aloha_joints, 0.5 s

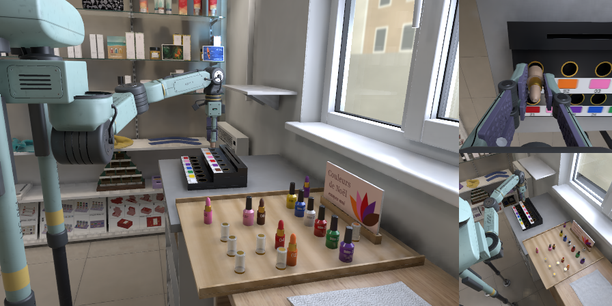R joints -82 99 83 54 -93 -101 27, 610 537 112, 0 0 -100, 0 -100 0, 19. Torso joints 610. Base. Camera 390 -801 402, 21 95 -25, 98 -21 2
[-1.429, 1.725, 1.446, 0.944, -1.625, -1.763, 0.466, 0.16, 0.610, 0.000, 0.000, 0.000]

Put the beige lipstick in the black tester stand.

[-1.438, 1.722, 1.480, 0.962, -1.646, -1.732, 0.461, 0.12, 0.610, 0.000, 0.000, 0.000]
